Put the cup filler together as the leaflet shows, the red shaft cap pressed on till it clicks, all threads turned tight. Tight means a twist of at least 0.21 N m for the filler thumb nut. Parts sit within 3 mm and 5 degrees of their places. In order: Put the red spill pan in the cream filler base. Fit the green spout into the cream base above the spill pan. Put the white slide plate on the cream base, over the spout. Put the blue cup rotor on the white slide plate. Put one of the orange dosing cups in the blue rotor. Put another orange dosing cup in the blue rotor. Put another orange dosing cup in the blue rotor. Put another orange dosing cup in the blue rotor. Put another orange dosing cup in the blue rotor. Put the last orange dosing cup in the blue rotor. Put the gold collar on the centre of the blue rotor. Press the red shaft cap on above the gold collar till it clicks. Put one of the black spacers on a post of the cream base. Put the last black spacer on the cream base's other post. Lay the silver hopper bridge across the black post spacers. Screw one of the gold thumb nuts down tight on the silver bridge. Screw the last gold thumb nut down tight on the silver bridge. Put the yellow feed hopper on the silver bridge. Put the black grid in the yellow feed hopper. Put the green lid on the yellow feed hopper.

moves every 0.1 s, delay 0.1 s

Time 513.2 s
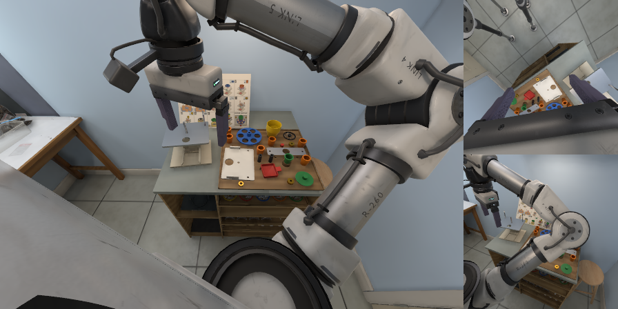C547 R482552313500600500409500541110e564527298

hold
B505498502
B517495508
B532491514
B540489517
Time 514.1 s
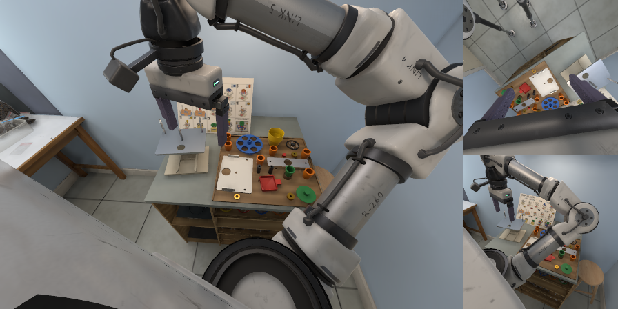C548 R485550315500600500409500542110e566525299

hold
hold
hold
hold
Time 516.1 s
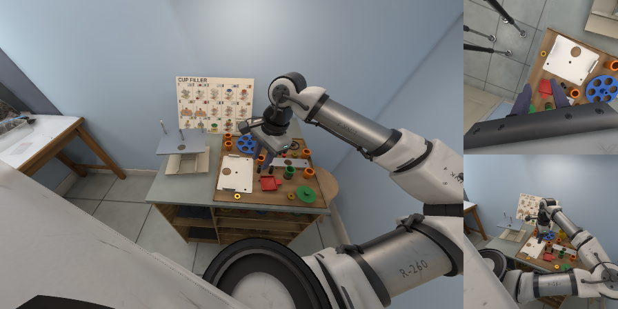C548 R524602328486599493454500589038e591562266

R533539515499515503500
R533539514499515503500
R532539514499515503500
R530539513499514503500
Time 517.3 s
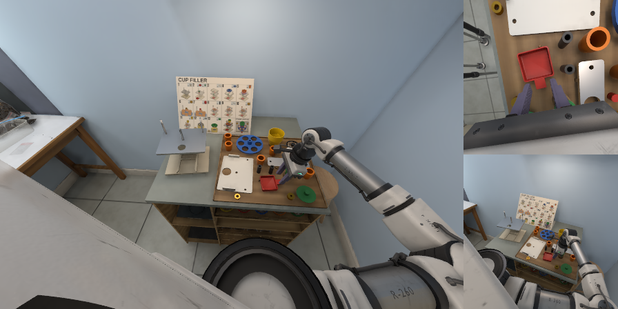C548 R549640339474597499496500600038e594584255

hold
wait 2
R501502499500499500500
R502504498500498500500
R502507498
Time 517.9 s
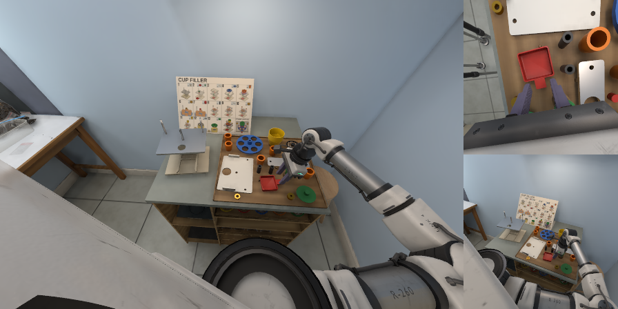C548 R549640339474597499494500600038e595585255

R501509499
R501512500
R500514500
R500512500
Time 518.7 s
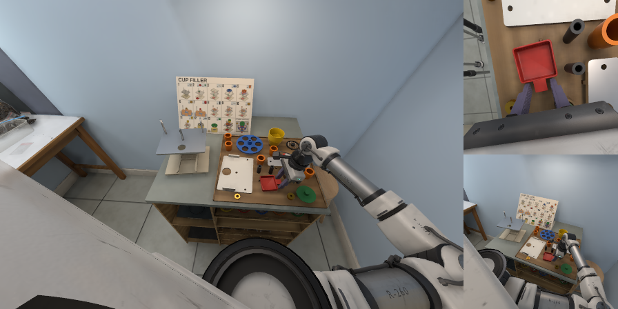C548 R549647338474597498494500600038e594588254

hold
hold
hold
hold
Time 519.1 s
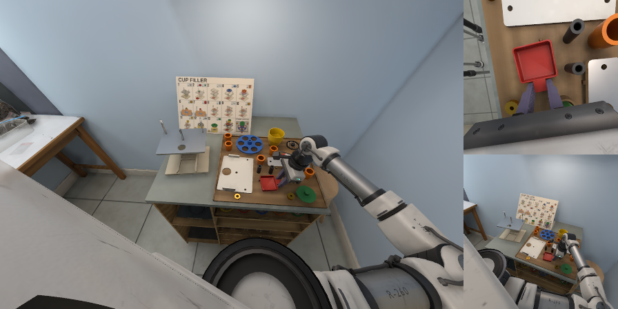C548 R549647338474597498494500600023e594588254

hold
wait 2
R500492500
R499484500500501500500
R496475501500505500500
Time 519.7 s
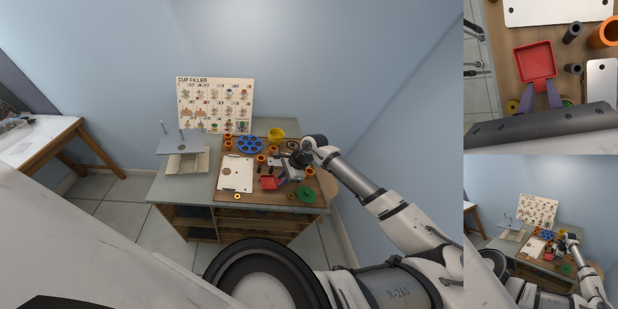C548 R549644338474597499495500600023e594586254

R491470501500510500500
R480469502500514500500
R468473502499517500500
R460480502499518500500
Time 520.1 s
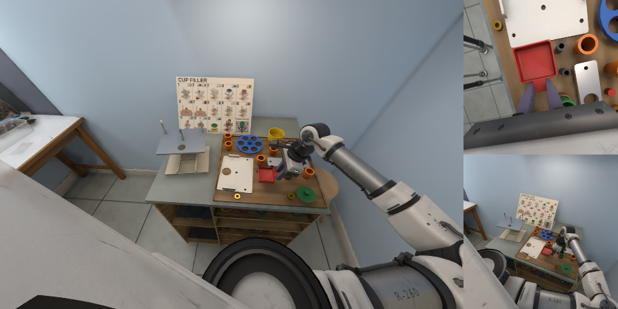C548 R539630339475597504517500598023e595579256

R456486501500518501500
R454491500500518501500
R453494499500519501500
R453498498500519500500
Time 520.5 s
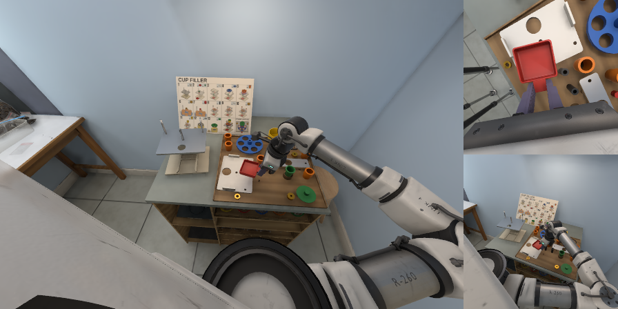C548 R522627340477597510540500592023e593574264

R453500497500519500500
R454501496500519501500e489491532
R454503495500519501500e486493536
R454504494500519501500e483492539
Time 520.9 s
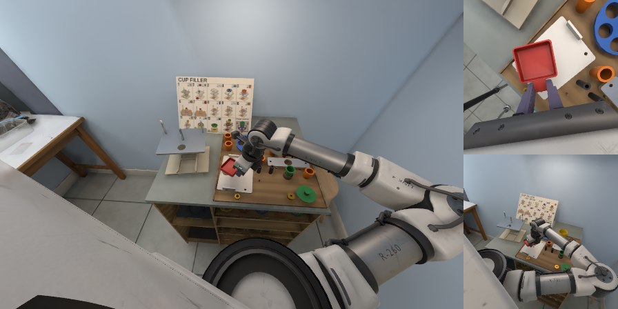C548 R499627338481597518566499575023e588569278

R454505493499518500500e478491544
R455507492499518500500
R455508492500519500500
R456508492500519501500
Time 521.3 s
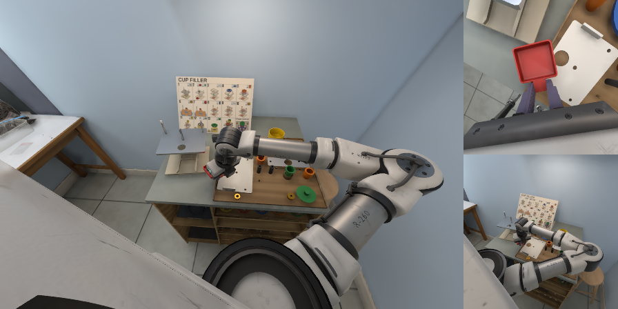C548 R480631335487597522584499554023e577565298

R456509491500519501500
R456510490500519500500
R457512490500519500500
R459513490500519500500
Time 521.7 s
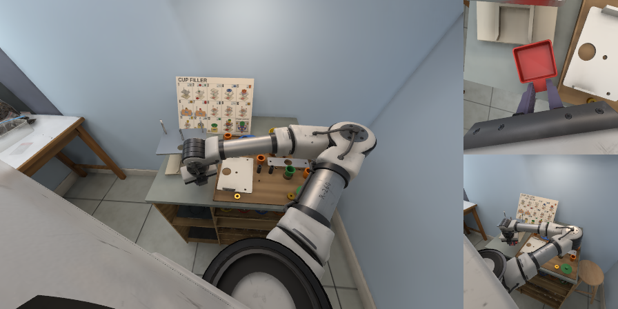C548 R463634331492597525595499532023e557565317

R461514490500518500500e449511533
R467515493500515500500
R476516497500512500500
R487514502500508501500
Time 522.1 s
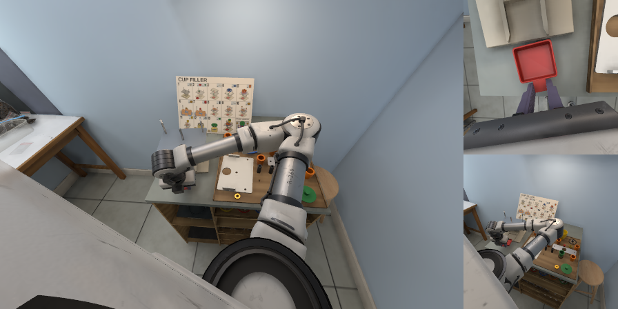C548 R449641328498596526599499510023e538569328

R494510505500504501500
R499506505
hold
hold
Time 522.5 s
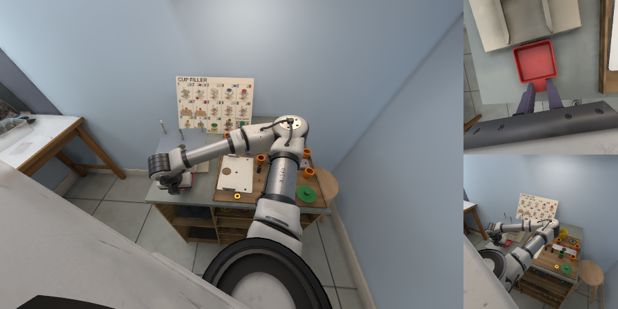C548 R448644330498596526600500507023e536571329

hold
R499500503
R498500506500499500500
R498500509
R499500511
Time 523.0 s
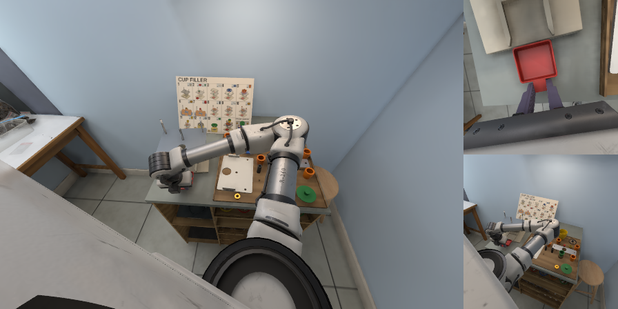C548 R447644332498597526600500508023e536571329

R499500513
R499500515
R499500518
R498501520
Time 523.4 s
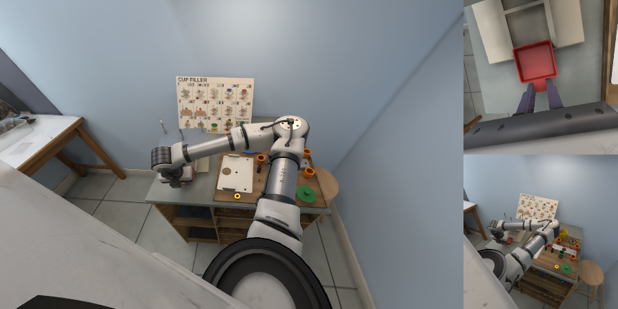C548 R447644340498597526600500507023e536571329

R498501521
R498500522
R499500520
R499500517
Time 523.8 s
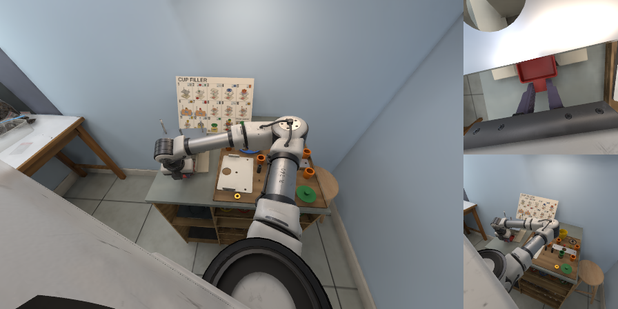C548 R446644348498597526600500507023e536572329

R499501512
R499501508
R499501505
hold
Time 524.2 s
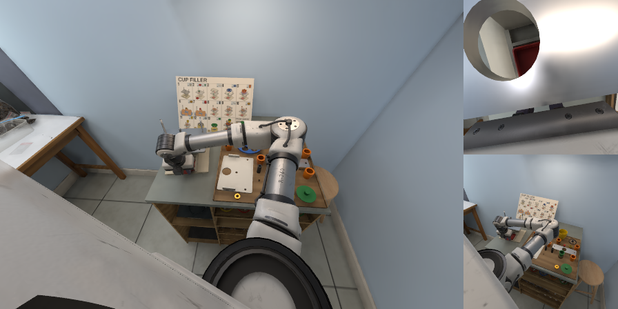C548 R446645352499597526600499507023e535572329

R500500501
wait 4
R500500501
hold
hold
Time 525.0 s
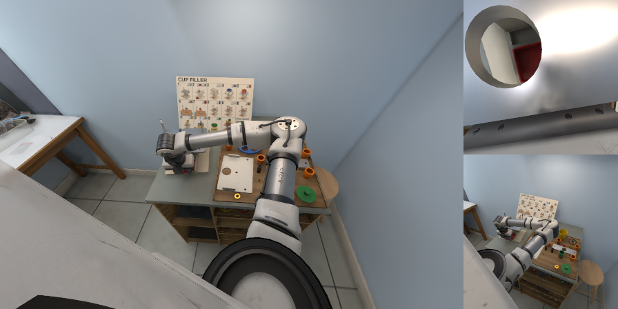C548 R446645352498597526600500507023e535572330

hold
R500500501
R499500502
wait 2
R500500500500500501511
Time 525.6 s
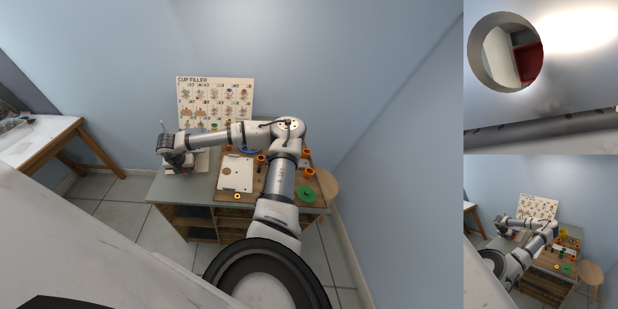C548 R446645353499597526600499507023e535572330

hold
hold
hold
R500499500
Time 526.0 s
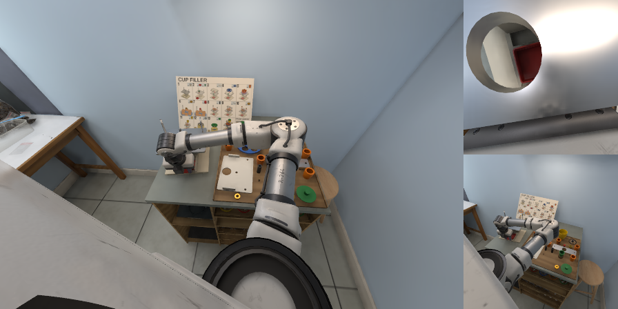C548 R446645353498597526600500507034e535572329

R500491498
R503482495
R513478494499500499500
R525479495498500499500
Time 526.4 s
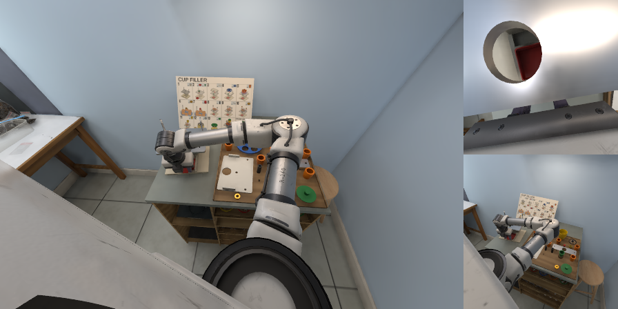C548 R447640351498597526600500507034e538569328

R538481496497500500500
R547485497496500500500
R552488498496500500500
R553489498497500499521
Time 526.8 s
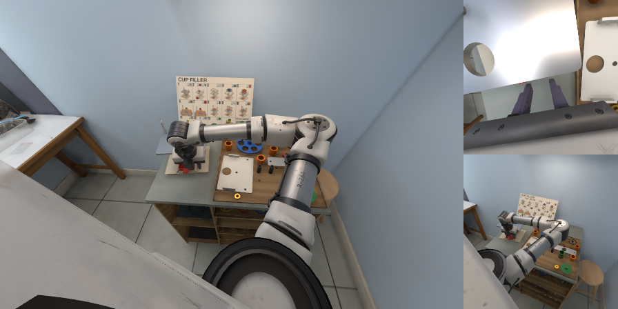C548 R467632350498598521600500507034e556565318

R553491499497500499500
R553492499496500499500
R554493499496500500500
R554493499497500500500
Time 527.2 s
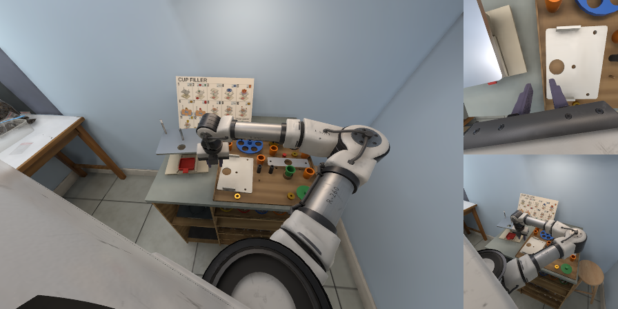C548 R487628349499599516600500507046e573564303

R554494500497500499500
R553495500496500499500
R553496500496501499500
R554496500497501499500
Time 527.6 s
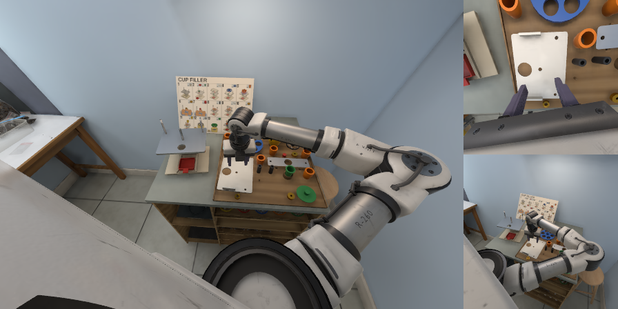C548 R510626349499599511600500507055e584564286

R555497500497500500500
R554498500496500500500
R554499500496500499500
R554500500497500499500
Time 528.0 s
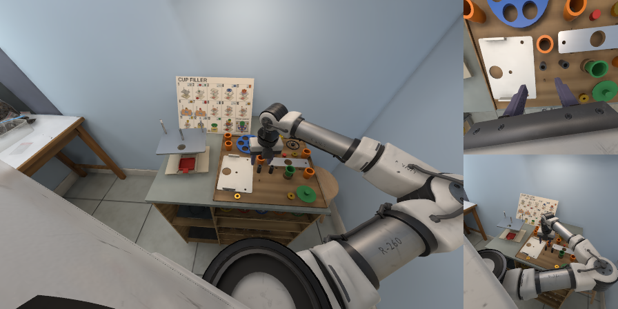C548 R536625348500600505600500507055e590564273

R552502501497501499500
R549504501497501499500e505507485
R541508501497500499500
R531512500
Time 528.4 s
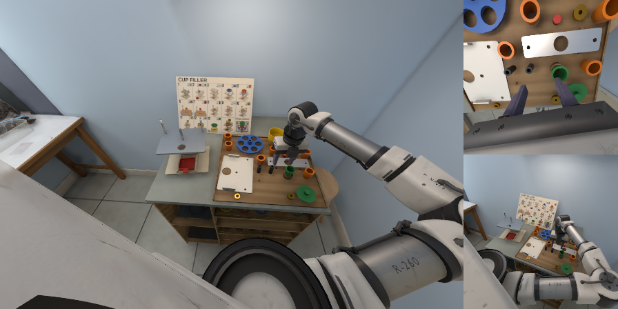C548 R557626348500600501600500506055e592567265

R517515500499500500500
R507515500
R501509500
hold
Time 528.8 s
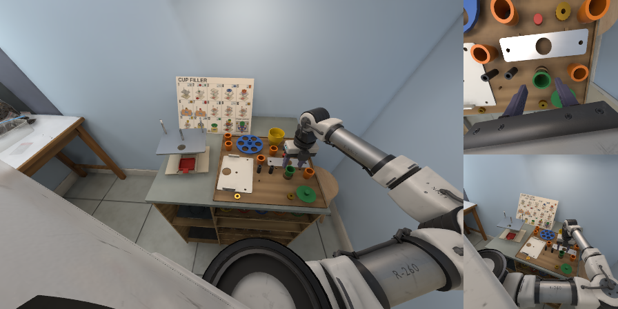C548 R562632348500600500600500506055e593570264

R499501500
hold
hold
hold
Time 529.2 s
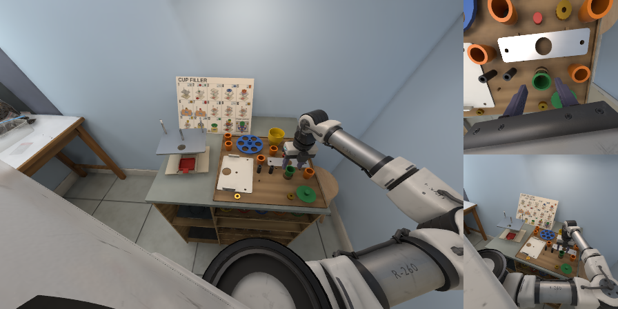C548 R561632348500600500600500506055e593570264

R501503500
R502506500500500499500
R502508500
R501508500
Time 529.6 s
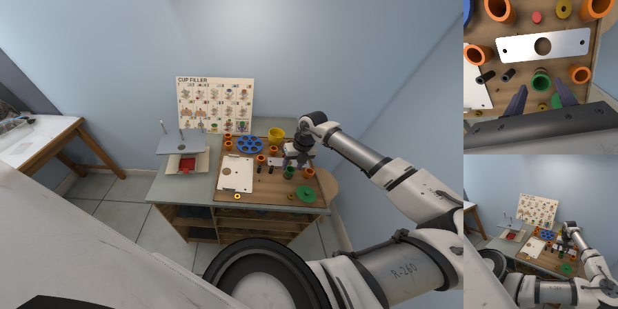C548 R562635348501600500600499506055e593571264

R500507500
R500505500
hold
hold
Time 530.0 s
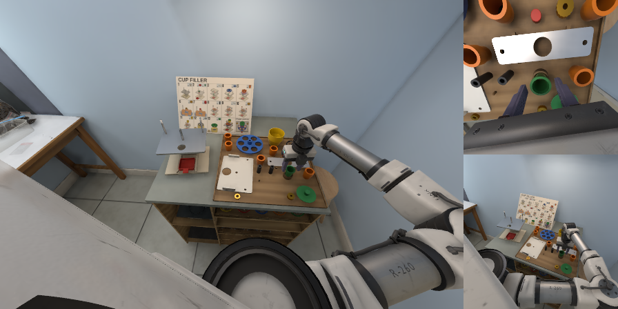C548 R562637348501600500600499506055e593572264

R500500500500500500477
hold
hold
hold
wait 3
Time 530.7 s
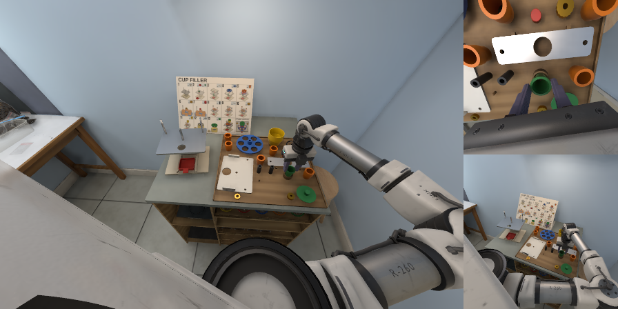C548 R562637348501600500600499506040e593572264

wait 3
R500492500
R499484500
R492478500
R483476501
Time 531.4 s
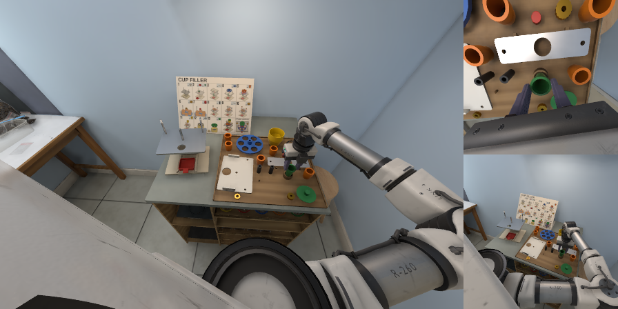C548 R561631348501600500600499506040e593569264

R471476503500501500500
R461478505
R454480506499502500500
R451481506
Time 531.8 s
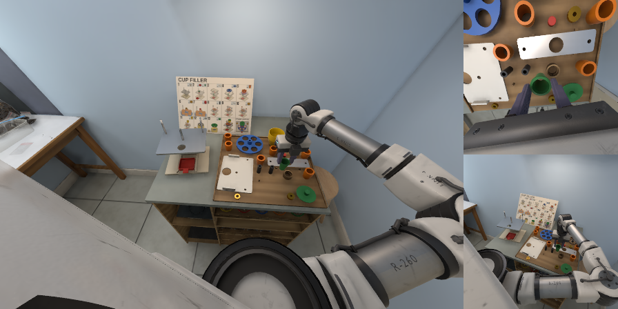C548 R545621350501600500600499504040e589563272

R450482506500501501500
R450483506500501501500
R450484506500502500500
R449485506e480492534
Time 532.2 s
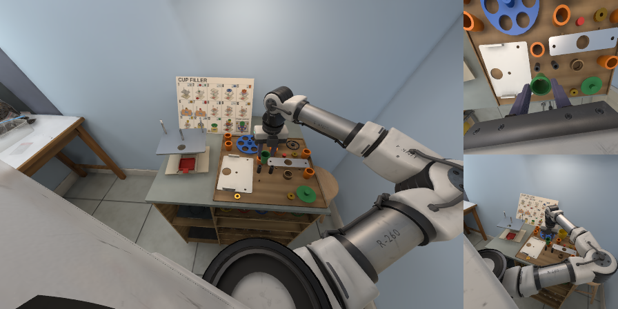C548 R524614353501600500600499502040e583557286

R448485506500501501500e477491534
R449486506500502501500e475490533
R449487506
R448488507500501500500
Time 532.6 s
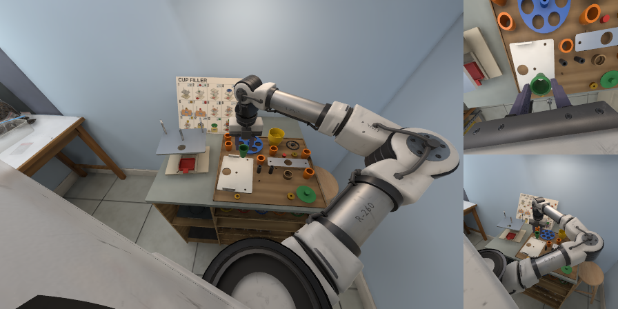C548 R502608356501600500600499500040e572553300

R448488507500501500500
R448488506500501501500
R448489506500502501500
R448490506
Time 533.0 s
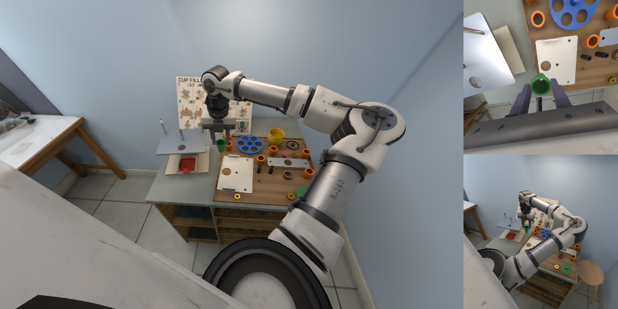C548 R482604358501600500600499498040e556549313

R448492507500501500500
R449493507500501500500
R451495506500502500500
R456497505
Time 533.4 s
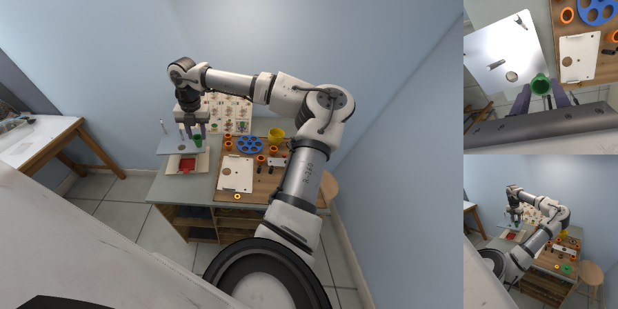C548 R460600361501600499600499496040e538546322

R464502504501501501500
R473506503
R484509502
R494510501
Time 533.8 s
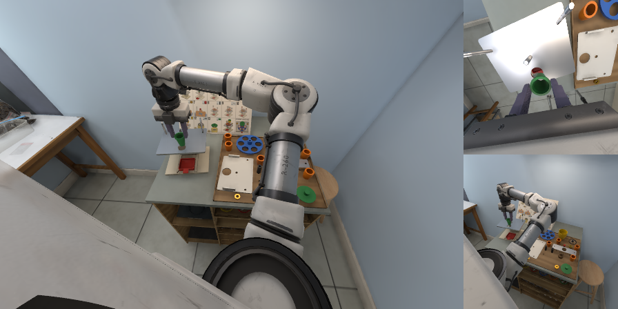C548 R445602363501600500600499495040e527547326

R500508501500501500500
hold
hold
hold
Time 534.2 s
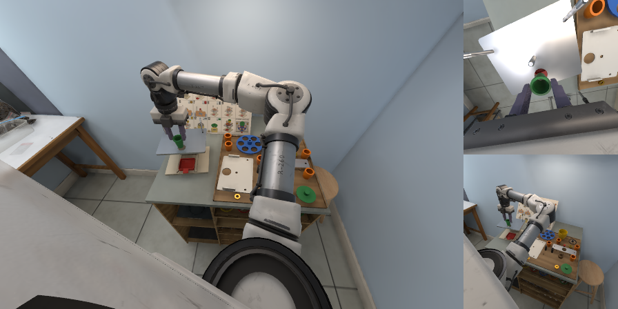C548 R445604363501600500600499494040e527548327

R500501500
R501503501
R501504501501500499500
R501503501
R500502500e499505502
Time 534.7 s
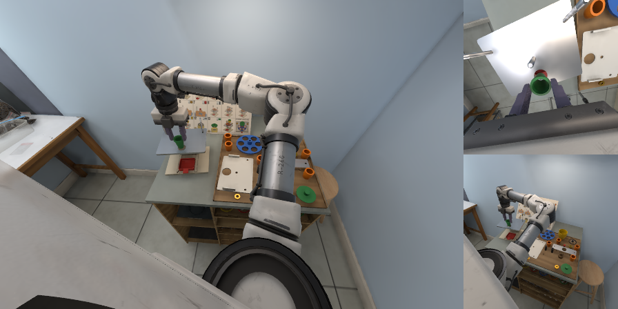C548 R446606363501600501600499494040e527548327

R500503500e500506502
R500505500e500504501
R500505500e500502501
R500506500e500502501
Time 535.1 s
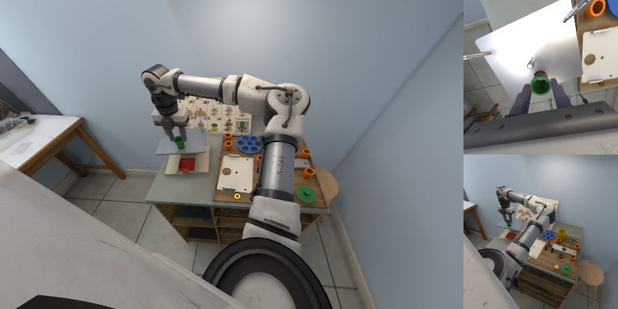C548 R446607363502600501600499494040e527550327

R500506500
R500506500
R500505500
R500506500
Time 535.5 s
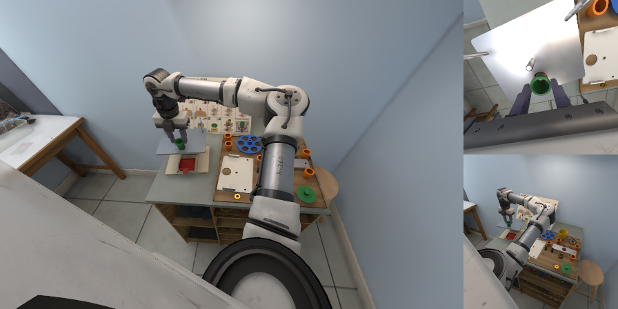C548 R446609363501600501600499494040e528551328

R500506500
R500506500
R500506500
R500506500
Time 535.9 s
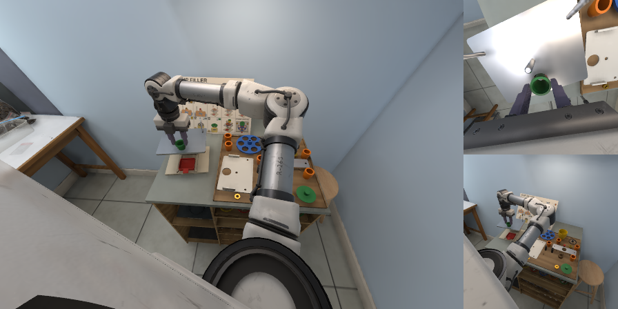C548 R446612363501600501600499494040e528552328

R500505500
R500505500
R500506500
R500506500
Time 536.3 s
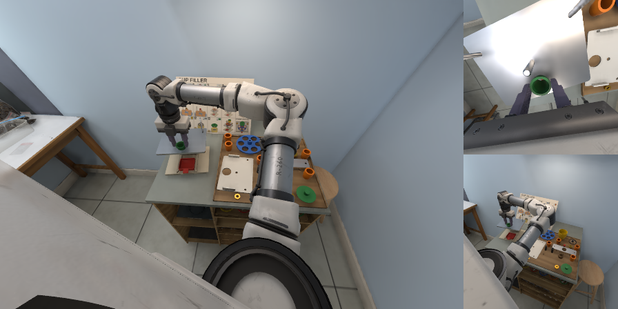C548 R446614363502600501600499494040e528553328

R500506500
R500505500
R500503500
hold
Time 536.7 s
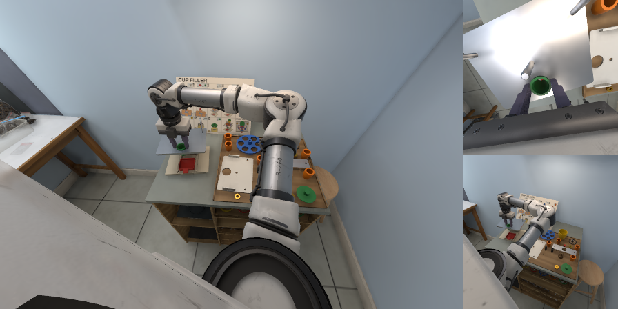C548 R446617363501600501600499494040e528554329

hold
R500501500499500500511
hold
hold
hold
